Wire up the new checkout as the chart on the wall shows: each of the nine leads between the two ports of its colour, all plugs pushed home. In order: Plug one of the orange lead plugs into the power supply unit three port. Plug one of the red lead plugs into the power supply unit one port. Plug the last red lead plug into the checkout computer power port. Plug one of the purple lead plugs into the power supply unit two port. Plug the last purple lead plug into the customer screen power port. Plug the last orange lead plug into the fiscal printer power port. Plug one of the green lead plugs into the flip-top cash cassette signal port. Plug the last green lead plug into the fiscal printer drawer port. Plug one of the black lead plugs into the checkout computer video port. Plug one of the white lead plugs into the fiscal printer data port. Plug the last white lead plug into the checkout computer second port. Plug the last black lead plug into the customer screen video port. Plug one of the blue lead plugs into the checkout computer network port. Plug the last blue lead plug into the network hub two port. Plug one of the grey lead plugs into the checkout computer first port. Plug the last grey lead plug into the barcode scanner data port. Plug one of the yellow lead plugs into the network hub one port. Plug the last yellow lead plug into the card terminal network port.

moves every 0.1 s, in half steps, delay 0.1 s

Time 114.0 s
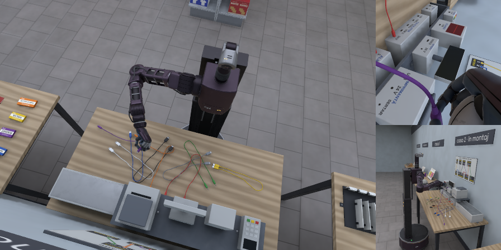C564 R456779340461552424589500454003t513527591i516546592m505537553r491536547l482535542e443757447

R557610456514484492500e470484426
R551610463515484494500e489524433
R546612465515484494500e508562442
R547616467515484494500
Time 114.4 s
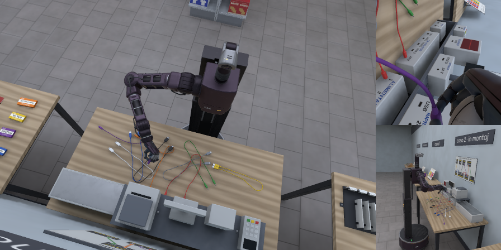C564 R466801332471561426593500463003t513527591i516546592m505537553r491536547l482535542e440761434

R544620461515484494500
R539620455514486496500
R532594458510488498500
R518550477
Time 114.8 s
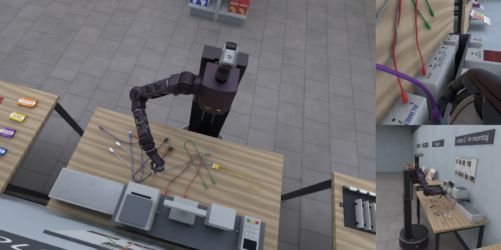C564 R474823323480568429596500473003t513527591i516546592m505537553r491536547l482535542e447777422

R508514494502498499500
Rt506523484i505479481
Rt505519488i504482485m500501499r500501499
Rt504514492i503486490m500501498l500501499
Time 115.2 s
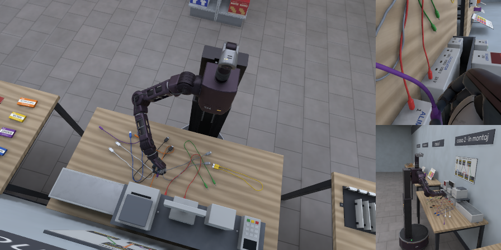C564 R474825323481568430596500474003t513526591i516546592m505538553r491536547l482535542e448778421

R502512488t503512493i502488491m500501499
R505544461502498499500
R506568439l500499501
R506564434t502514493i502487491m500499501
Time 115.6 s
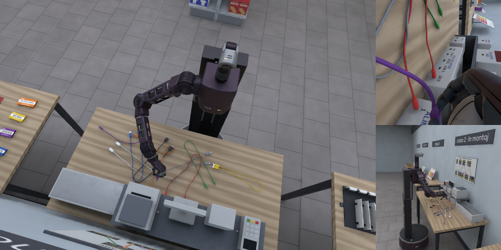C564 R475832316482569430597499474004t514526591i517546592m505539552r492537546l481536542e453784414

R503544451t503516491i503485489r500500501
R502520475501500502500t503519489i503483487
R501506493t504522487i504482485
Rt503519489i504484488
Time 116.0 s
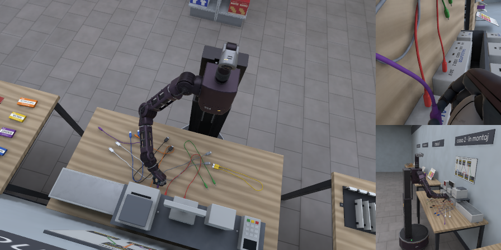C564 R475838309482569430597500475003t514526591i516546592m505538552r492536547l481535543e457788407

Rt502514493i502488492m500501499r500500499
Rt502513493m500501500
R502504499
R501518497500498500500
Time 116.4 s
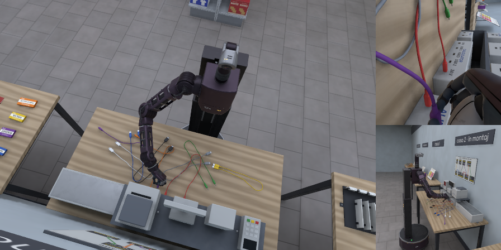C564 R475839309482569430597500475004t514526591i517545592m505538552r492536546l481535543e457788407

R501534493500494500500
R501540487500492500500
R500538485500494500500
R498526481
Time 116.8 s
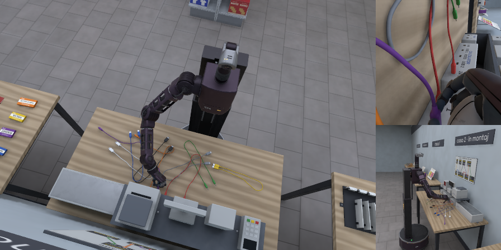C564 R475846307485569430598500479004t514526591i517545592m505539552r492536546l481535543e462791403

R498514479
R497504484
R498500490
R499498492
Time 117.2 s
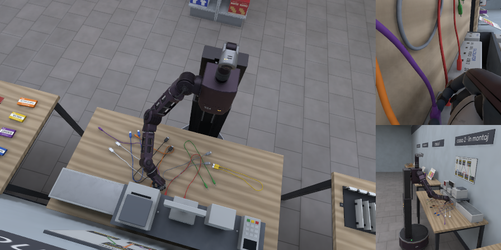C564 R474848304485569430598500479004t514526591i517545592m505539552r492536546l481535543e465792399

R499498492
R499498494
R497498493t502515493i502487491m500499500
R497498493t502517491i502485489
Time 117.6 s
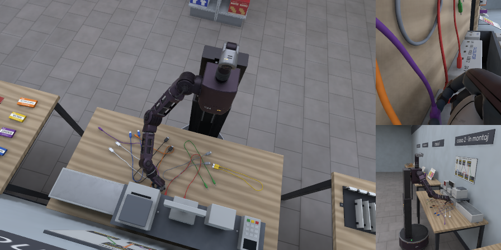C564 R474848303485569430598500479004t515526591i517546592m505538552r492536546l481535543e465792397

R496498491t502520489i503483487
R497498493500500500500t503522487i505481485
Rt503524485i505479482
Rt503525484i505478481
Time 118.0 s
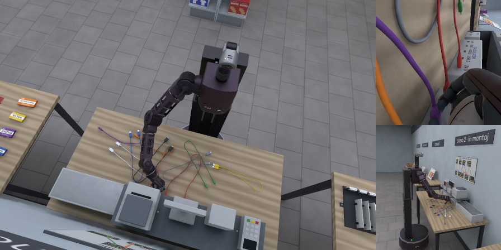C564 R473848303486570430598500480003t515526591i516546591m505538552r492536546l481535543e465792397

Rt503525483
hold
R499498492
R497498488
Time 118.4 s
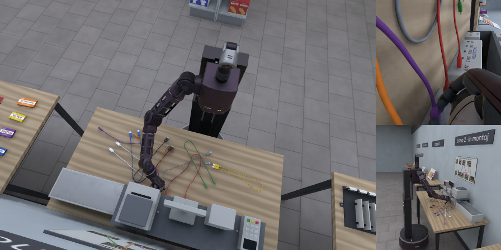C564 R473848302485570430598500480003t515526591i516546592m505538552r492536546l481535543e465792397

R495498485
R495498483
R494496481
R493498479
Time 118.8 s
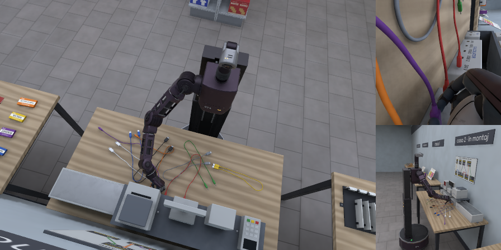C564 R473847302486570430598500480003t515526591i516546592m505538552r492536546l481535543e466792395

R494500481
hold
hold
R498498496t500517490i503484488
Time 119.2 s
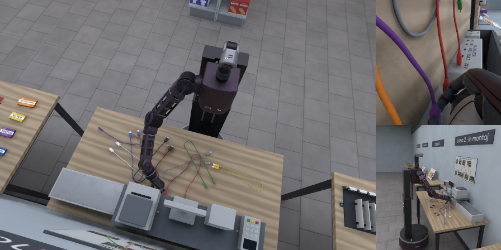C564 R473848301486570430598500480003t516527591i516546592m505538552r492536546l481535543e466792394

R502498504t500504498i501495498
R502500506t500498500i500501500
Rt500496500i500504500
Rt500493500i499509500m500500501r500500501l500500501
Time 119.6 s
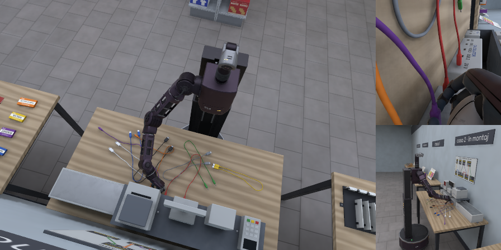C564 R473848301485569430598500479006t516525591i516548592m505538552r492536546l481535543e465792396

R502494506t499490501i498514499m500499505r500499503l501499503
R506474524t499496499i498510499m500500506r500497504
R508450544500502500500t499500499i499505499m500500505r500499504l501498504
R506426569500512500500t499503499i499500500m500500505l500499502
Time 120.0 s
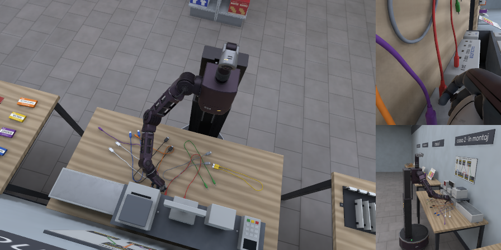C564 R474843305485570430598500479018t515518591i514560591m505537558r492534550l482534546e461790402

R495416585502524499500m500499504r500500502
R472424591499534498500r500500502l500500501
R445442589499540498500m500500502
R425468585499544498500r500500502l501500501e483468603
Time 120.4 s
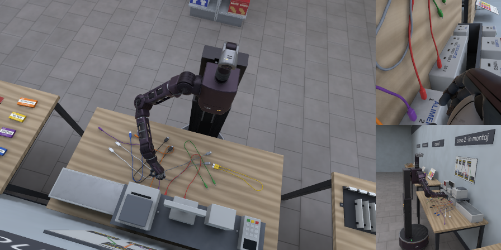C564 R467829323470570435591500458015t514520590i514559591m505536562r492534553l482533548e449780423

R414486579500548500500l501500501e510490598
R411496576500552500500r500500502l500500501e532512593
R411500576499554503500l500500501e548526586
R411502576501556502500l500500502e563538575
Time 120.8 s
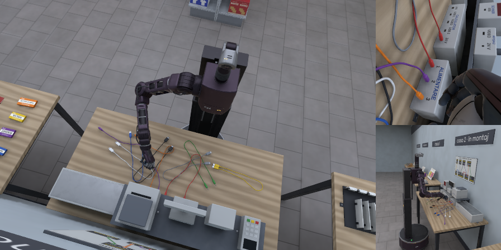C564 R450827339451570448572499431015t514520590i514559591m505537562r492534555l482533549e453780441

R410502574501556502500r500499501e571542563
R412504573501558502500
R412506573501558502500
R414504572501558502500
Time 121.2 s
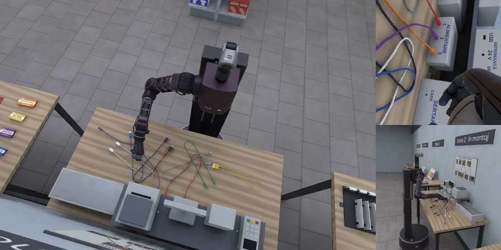C564 R432827354436570469542499409015t514520590i514559591m505537562r492534556l482533550e467788451

R414504572503558501500
R414504572503558501500
R412504573503558501500
R410504574501556502500
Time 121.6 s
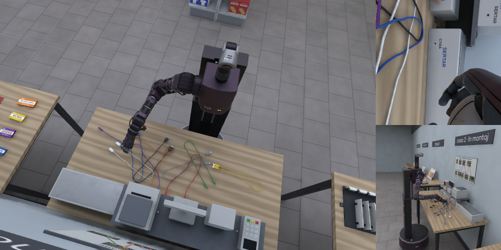C564 R412827370429570499501499400015t514520590i514559591m505537562r492533556l482533550e476795451

R408506575503556501500
R407504577503554501500
R405504578502554499500e501518456
R402508581500550500500e489512455
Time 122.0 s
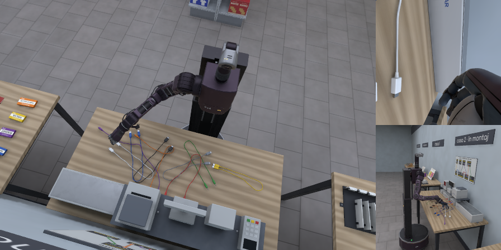C564 R393827386433570524466499406015t514520590i514559591m505537562r492533556l482533550e478798445

R400516582502548499500e476504456
R407530577503542501500
R417542571502536499500
R439550555500524500500
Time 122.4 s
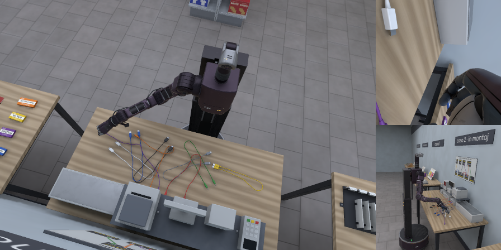C564 R377832400440570540444500417015t514520590i514559591m505537562r492533556l482533550e472798436

R460548539500512500500
R483534521
R497516508502502499500
hold
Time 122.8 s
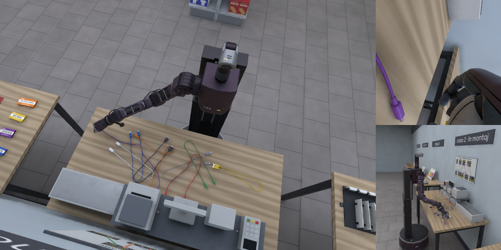C564 R371839405443570543440500420015t514520590i514559591m505537562r492533556l482533550e469797434

hold
hold
hold
R501518502
R499538503
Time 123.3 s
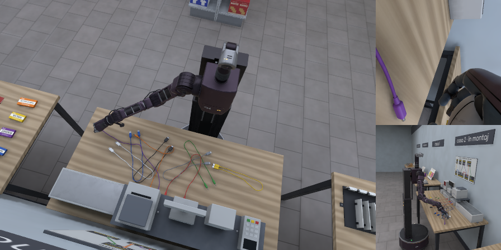C564 R372839405443570543440500420015t514520590i514559591m505537562r492533556l482533550e469797433

R496552502
R496552502498500501500
R498544501
R502534499
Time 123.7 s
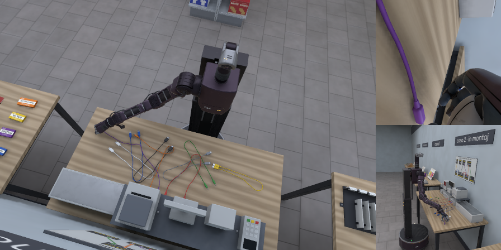C564 R371849406443570543440500420015t514520590i514559591m505537562r492533556l482533550e468797429

R502518499
R502506499
hold
hold
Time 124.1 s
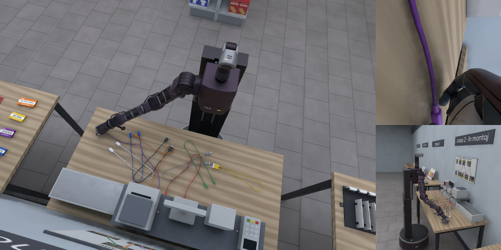C564 R370853406443570543440499420015t514520590i514559591m505537562r492533556l482533550e467797427

hold
Rt501505500i501495500
hold
Rt500504500
Rt500502500i500495500
Ri500495500
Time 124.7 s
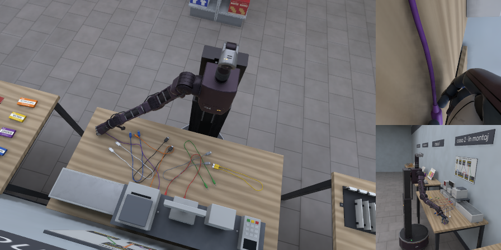C564 R370853406443570543440500420009t515524590i515554591m505537562r492533556l482533550e467797427

Rt499497500i500495500
Rt500496500i501495500
Ri501495500
Rt500498500i501495500
